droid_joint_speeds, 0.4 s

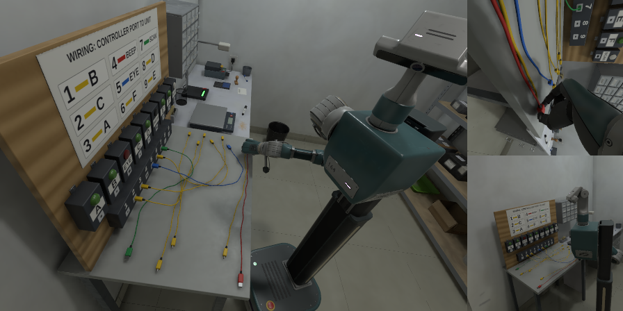R joints -47 -1 36 125 -22 -44 -1, 142 -503 798, -28 -69 -67, 93 -38 1, 4, tips 14 32 124, 16 58 126, 6 44 69, -10 40 61, -21 40 55. Torso joints 731. Base. Camera 610 337 1562, -32 -69 -65, -94 30 15

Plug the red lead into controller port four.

[-0.04, 0.24, -0.12, 0.24, 0.21, -0.23, -0.20, 1.00, 0.000, 0.000, 0.000, 0.000, 0.000, 0.000, 0.000, 0.000, -0.007, 0.000, 0.001, -0.006, -0.001, 0.002, -0.006, 0.000, 0.000, 0.000, 0.000]
